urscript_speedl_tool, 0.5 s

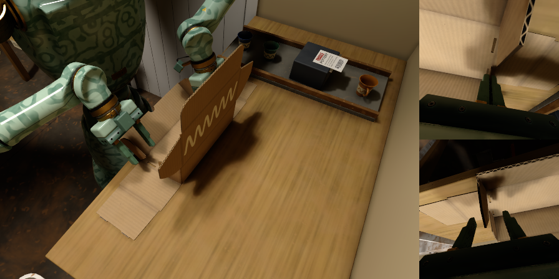R -171 602 406, 48 82 -32, 53 1 85, 55. L 28 626 592, 31 92 -23, 58 0 82, 3. Base. Camera 669, 0 81 59, 100 0 0

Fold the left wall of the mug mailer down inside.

speedl(in_tool([0.057, 0.000, 0.047, 0.00, 0.00, 0.00]), a=5) # right
rq_move(149) # right
speedl(in_tool([0.000, 0.000, 0.000, 0.00, 0.00, 0.00]), a=5) # left
rq_move(247) # left
set_base([0.000, 0.000, 0.000])
